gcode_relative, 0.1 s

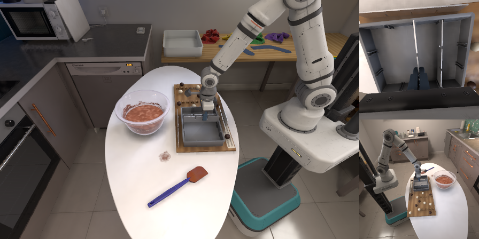R 420 -225 85, -1 0 -100, -40 -92 0, 1. Base. Camera 818 307 688, -32 -65 -69, -90 43 1

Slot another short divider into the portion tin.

G91 G1 X0.3 Y0.1 Z-2.1 A0.0 B0.0 C0.0 S0.2
